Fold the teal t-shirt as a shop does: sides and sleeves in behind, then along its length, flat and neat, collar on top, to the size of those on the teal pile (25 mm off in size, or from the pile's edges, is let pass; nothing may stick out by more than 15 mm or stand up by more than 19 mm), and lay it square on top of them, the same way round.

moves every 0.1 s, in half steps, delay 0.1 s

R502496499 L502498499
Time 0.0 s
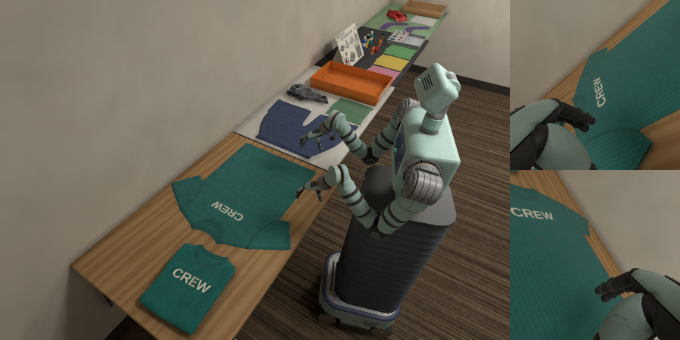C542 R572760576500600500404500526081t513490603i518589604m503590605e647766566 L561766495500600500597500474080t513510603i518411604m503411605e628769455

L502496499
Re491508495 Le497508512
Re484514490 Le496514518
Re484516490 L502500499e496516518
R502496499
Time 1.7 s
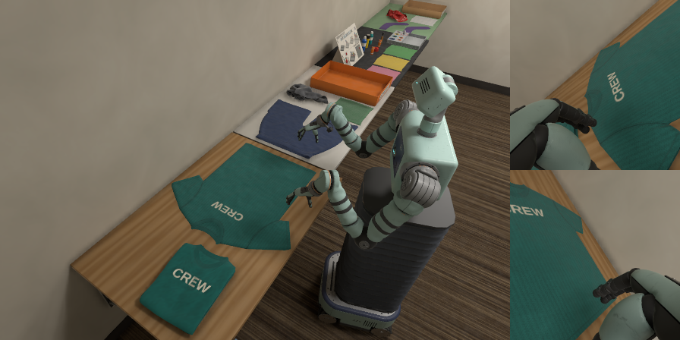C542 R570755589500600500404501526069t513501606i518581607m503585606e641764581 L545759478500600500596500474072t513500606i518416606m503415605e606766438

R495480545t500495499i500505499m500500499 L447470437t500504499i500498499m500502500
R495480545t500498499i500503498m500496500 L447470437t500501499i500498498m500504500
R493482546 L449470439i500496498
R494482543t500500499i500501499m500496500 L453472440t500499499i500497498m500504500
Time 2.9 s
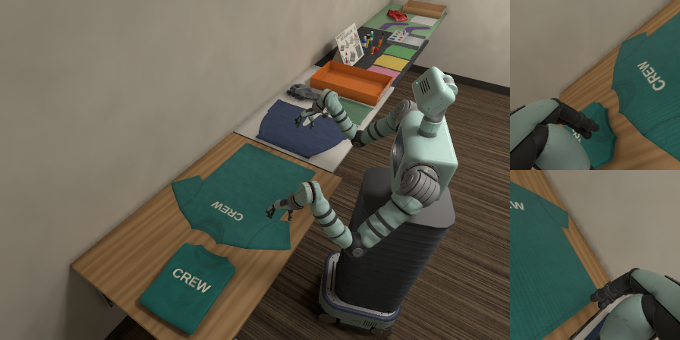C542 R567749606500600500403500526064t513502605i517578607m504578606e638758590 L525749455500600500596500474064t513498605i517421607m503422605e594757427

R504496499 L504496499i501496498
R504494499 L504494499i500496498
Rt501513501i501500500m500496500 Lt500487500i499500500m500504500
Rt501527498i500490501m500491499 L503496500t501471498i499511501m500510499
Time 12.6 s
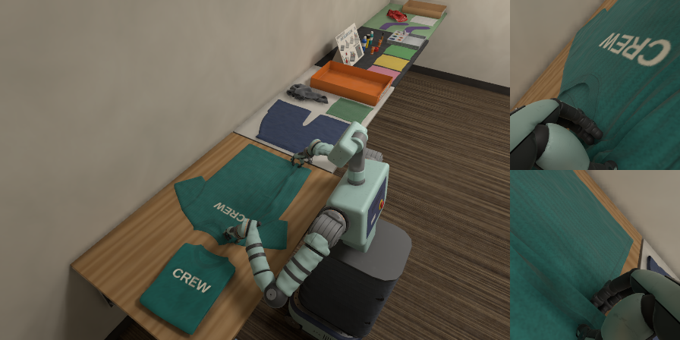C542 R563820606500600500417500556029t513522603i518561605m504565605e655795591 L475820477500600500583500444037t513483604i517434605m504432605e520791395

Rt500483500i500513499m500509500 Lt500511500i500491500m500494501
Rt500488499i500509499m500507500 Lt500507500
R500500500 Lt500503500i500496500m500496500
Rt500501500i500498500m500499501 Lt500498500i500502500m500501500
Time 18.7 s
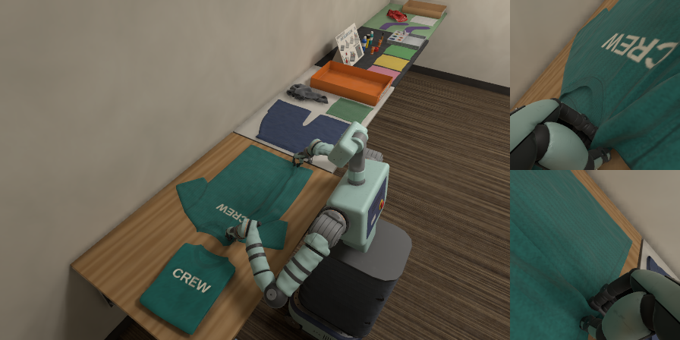C542 R563819606500600500417500556000t515538602i519549605m506547605e654795592 L475819477500600500583500444000t515464602i518451605m504453604e519790395

R508466497 L508466497t504468479
R511456494 L511456494
R512450493 L511450491
R514448492 L513450490
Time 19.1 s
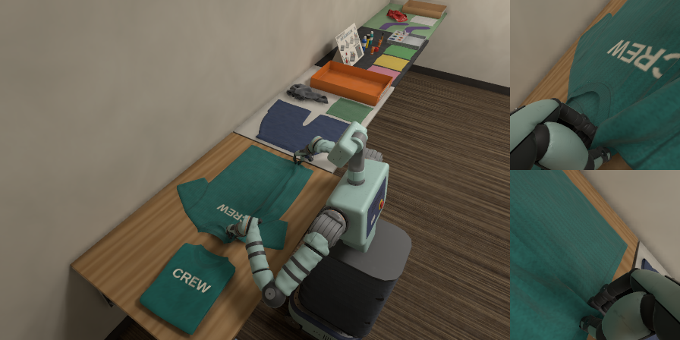C542 R565812605500600500417500556000t515538602i519549605m506547605e655790595 L477812476500600500583500444000t515464602i518451605m505453604e517785393

R514448489 L515450490
R516450488e502472516 L517448489
R518450488e504470515 L517448486
R518450488e505464519 L517450486e491468489
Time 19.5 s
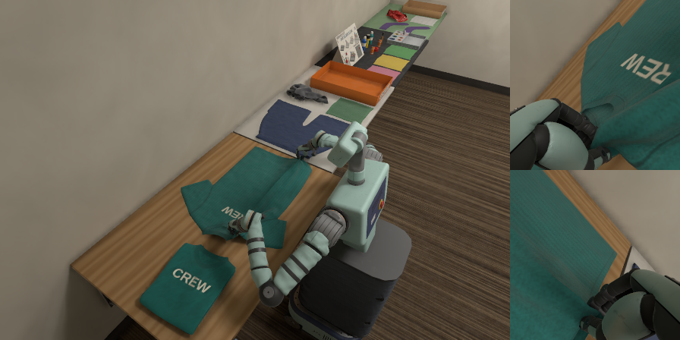C542 R568801603500600500417500556000t515538602i519549605m506547605e657783599 L480801474500600500583500444000t515464602i518451605m505453604e514777390

R515448490e503460520 L515450490e489468493
R514446492 L512448493
R512448493i497473485 L511446491
R511448494 L509446493
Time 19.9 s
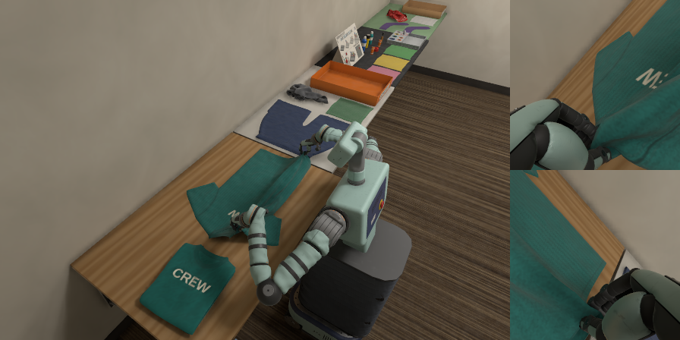C542 R571790601500600500417500556000t515538602i519549605m506547605e658773603 L483790472500600500583500444000t515464602i518451605m505453604e512768388

R508446497 L508446494
R505446496e494456515 L506446495e490460500
R506446498t504531479e493458513 L505446496e491462502
R506446498e496454511 L505446496e491458502
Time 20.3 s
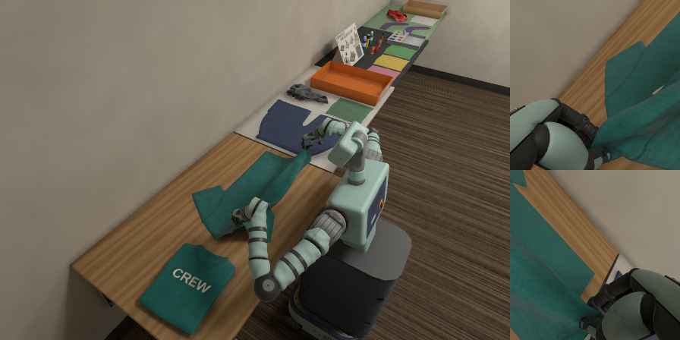C542 R572779600500600500417500556000t515538602i519548605m507547605e658762606 L484779471500600500583500444000t515464602i518451605m505453604e510758388

R505444496e495452509 L503444498
R505444496 L503444498
R504446499 L505446496
R504450499 L505450496
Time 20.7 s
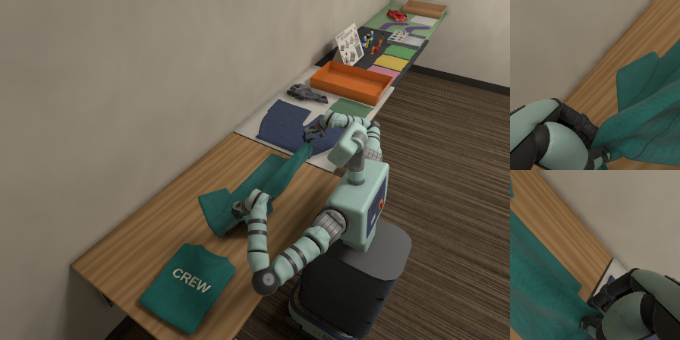C542 R573767600500600500417500556000t515538602i519548605m507547605e657751608 L485767471500600500583500444000t515464602i518451605m505453604e509747388

R503456498 L502456496
R502464499e497476502 L500464497
R503474500e493484501 L502474499
R503484500e493492501 L502484499
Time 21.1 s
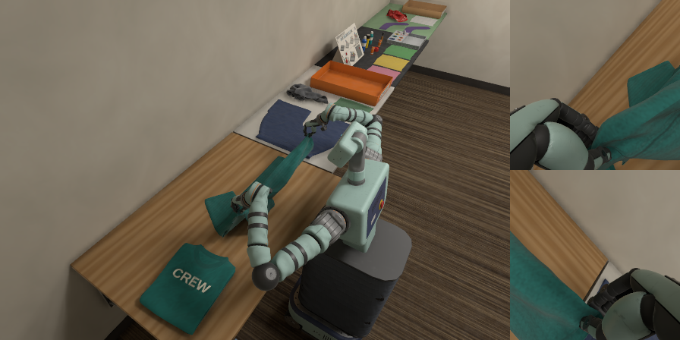C542 R573759600500600500417500556000t515538602i519548605m507547605e657745608 L485759471500600500583500444000t515464602i518451605m505453604e509741388

hold
R503496498
R503496498
hold
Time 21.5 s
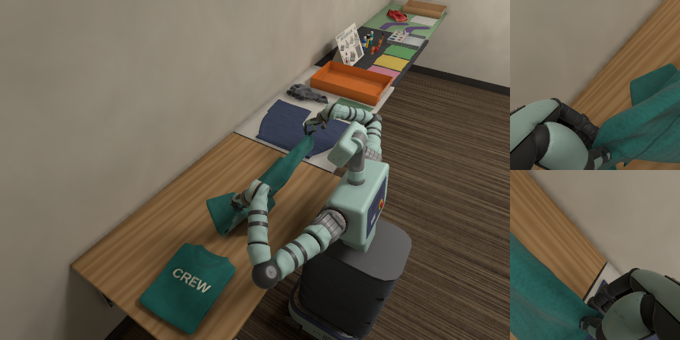C542 R573758600500600500417500556000t515538602i519548605m507547605e657744608 L485758471500600500583500444000t515464602i518451605m505453604e509740388

hold
hold
hold
hold
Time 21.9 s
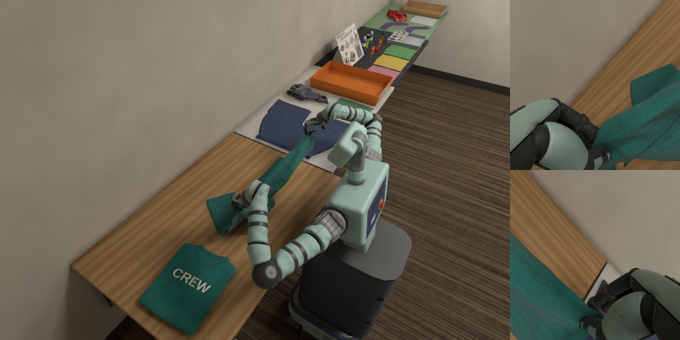C542 R573758600500600500417500556000t515538602i519548605m507547605e657744608 L485758471500600500583500444000t515464602i518451605m505453604e509740388

hold
hold
Re494508502
Re478532507
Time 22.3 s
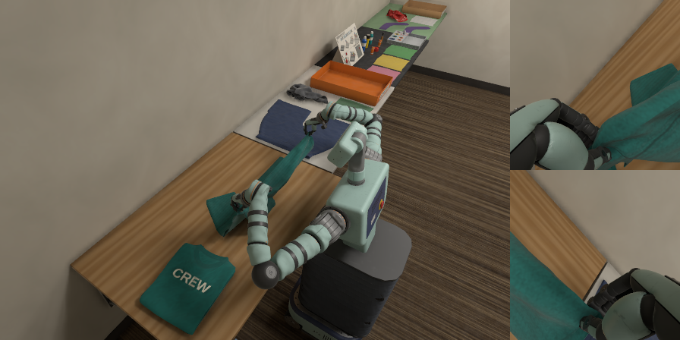C542 R573758600500600500417500556000t515538602i519548605m507547605e657745608 L485758471500600500583500444000t515464602i518451605m505453604e509740388

Re467550510
Re463548509
R504494502502500499500e474530506 L501492494
R508486504 L500486490501500502500
